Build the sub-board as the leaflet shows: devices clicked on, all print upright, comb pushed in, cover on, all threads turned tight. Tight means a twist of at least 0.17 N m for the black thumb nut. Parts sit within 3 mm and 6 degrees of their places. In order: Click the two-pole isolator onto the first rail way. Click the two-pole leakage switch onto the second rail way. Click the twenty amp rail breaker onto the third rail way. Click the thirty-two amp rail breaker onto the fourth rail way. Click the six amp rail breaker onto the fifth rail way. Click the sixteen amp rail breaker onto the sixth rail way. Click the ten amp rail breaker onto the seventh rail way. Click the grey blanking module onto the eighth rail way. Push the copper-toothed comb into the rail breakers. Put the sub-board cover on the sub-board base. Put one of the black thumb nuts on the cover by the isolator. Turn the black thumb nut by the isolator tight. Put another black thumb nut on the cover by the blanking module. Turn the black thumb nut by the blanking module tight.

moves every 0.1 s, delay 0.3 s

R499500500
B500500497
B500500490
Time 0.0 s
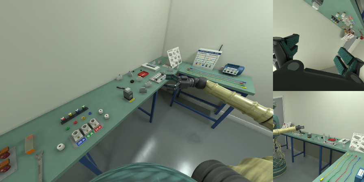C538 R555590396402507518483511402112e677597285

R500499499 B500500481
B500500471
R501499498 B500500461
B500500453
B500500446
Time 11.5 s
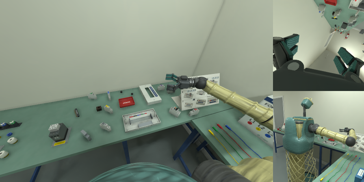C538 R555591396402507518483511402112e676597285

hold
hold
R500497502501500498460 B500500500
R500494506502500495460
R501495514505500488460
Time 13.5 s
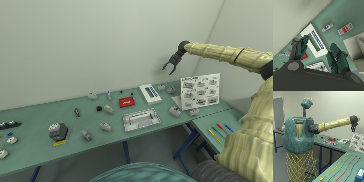C538 R574596455472594517581533451068e645539335

R525534510485473488500e459511536
R524531505482475490500e457516536
R524528501480477491500e455520536
R523527498478479493500e453526534
R519526495481483495500
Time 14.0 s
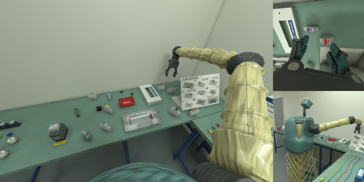C538 R588616466495599489600505499068e624542355

R514525493485488497500
R510519492491493498500
R505513493496497499500
R501506496
R500502498
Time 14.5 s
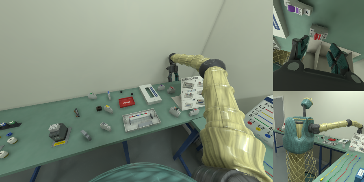C538 R599630464513590458596500530068e603555370

hold
hold
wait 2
R499499499
R499498498
hold
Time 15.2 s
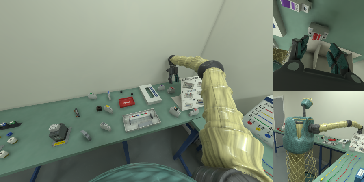C538 R599633463514589457595500531068e603557371

hold
hold
R496507498
R493515494500500500487
R495523490
R499527487e514507495
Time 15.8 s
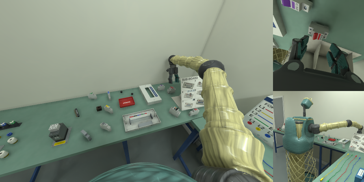C538 R599633463514589457595500531068e603557370

R502524487e514507495
R502517491e510504495
R501508495e504502499
Re502501499
R499499499
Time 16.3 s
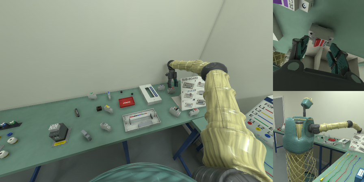C538 R598645458514589457595500531064e608559369

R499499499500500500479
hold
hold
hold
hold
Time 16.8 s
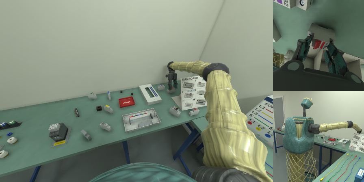C538 R598647457514589457595500531052e609560368

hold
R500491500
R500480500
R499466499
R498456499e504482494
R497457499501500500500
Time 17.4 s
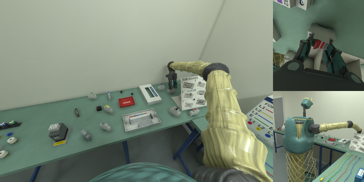C538 R599646457514589456595500531044e609559368

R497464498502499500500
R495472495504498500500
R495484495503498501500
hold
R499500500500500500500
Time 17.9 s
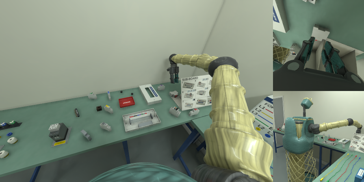C538 R598626457514590459595500532034e612549364

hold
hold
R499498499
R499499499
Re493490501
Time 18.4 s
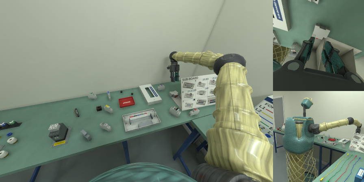C538 R597623455514591461594500533034e615546362

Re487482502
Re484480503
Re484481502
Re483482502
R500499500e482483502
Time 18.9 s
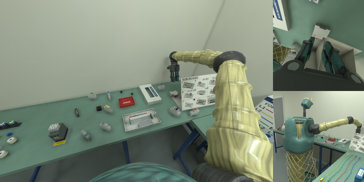C538 R597623455514591461594500533034e611542362

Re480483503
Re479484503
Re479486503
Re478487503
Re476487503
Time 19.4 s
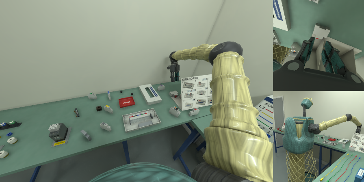C538 R597623455514591461594500533034e602533364

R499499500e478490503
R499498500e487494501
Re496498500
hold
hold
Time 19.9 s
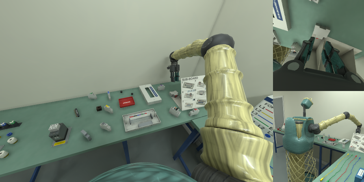C538 R597623455514591461594500533034e590526366

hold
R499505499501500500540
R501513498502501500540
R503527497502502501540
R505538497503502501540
